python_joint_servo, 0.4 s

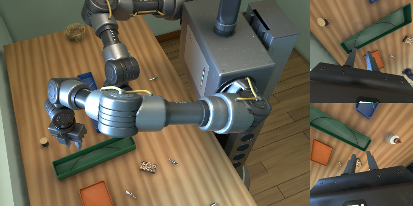R joints 110 -10 -104 100 -70 16 58, 413 64 158, 0 0 -100, -62 -79 0, 31. L joints 112 4 -124 77 -63 28 -137, 596 99 157, -1 0 -100, -86 51 1, 31. Torso joints 687. Base. Camera 459 719 1142, -15 -59 -79, -97 25 0
right.servo_j([1.916, -0.171, -1.811, 1.746, -1.218, 0.280, 1.019])
right.gripper.move(0.031)
left.servo_j([1.946, 0.076, -2.168, 1.351, -1.095, 0.491, -2.394])
left.gripper.move(0.031)
torso.move(0.687)
base.move(0.000, 0.000, 0.000)

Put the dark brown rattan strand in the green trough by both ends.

finish()
